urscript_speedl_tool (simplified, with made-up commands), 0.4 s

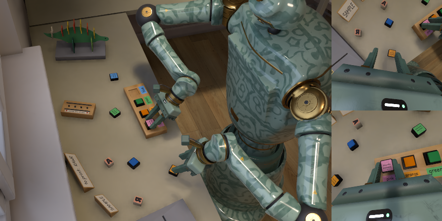R 15 1099 866, -59 77 -25, -40 0 92, 33. L 110 1029 645, -53 82 23, 42 2 91, 49. Base. Camera 1147, 5 76 64, 100 -6 0

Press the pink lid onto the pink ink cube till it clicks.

right: speedl(in_tool([0.018, 0.000, -0.030, 0.00, 0.01, 0.00]), a=5)
right: rq_move(152)
left: speedl(in_tool([0.000, 0.000, 0.000, 0.00, 0.00, 0.00]), a=5)
left: rq_move(142)
set_base([0.000, 0.000, 0.000])
